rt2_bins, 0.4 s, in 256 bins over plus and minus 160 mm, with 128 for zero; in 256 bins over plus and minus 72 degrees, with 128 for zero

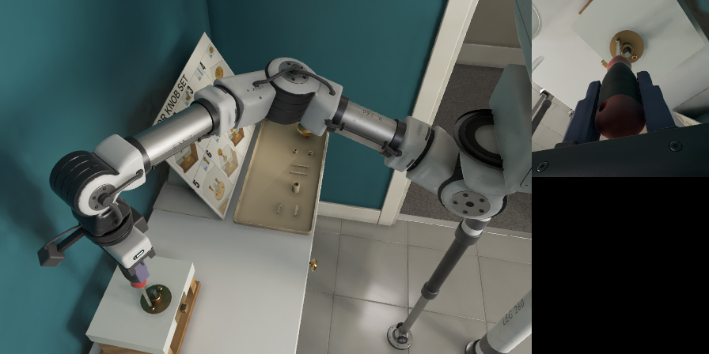R 781 242 283, -1 -3 -100, 87 -49 1, 33. Base. Camera 492 546 926, 13 -63 -76, -98 -19 -1

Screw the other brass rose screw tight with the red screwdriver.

0 128 128 128 128 129 46 200 128 128 128
